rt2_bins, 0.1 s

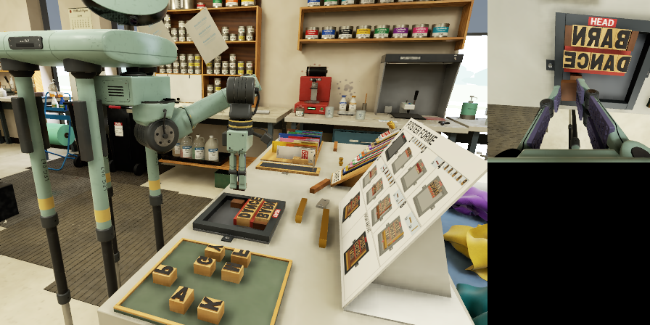R 535 -71 72, 0 0 -100, 7 -100 0, 25. Base. Camera 787 -818 365, -29 91 -29, 95 31 2

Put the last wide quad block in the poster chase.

0 127 108 127 129 128 124 212 128 128 128
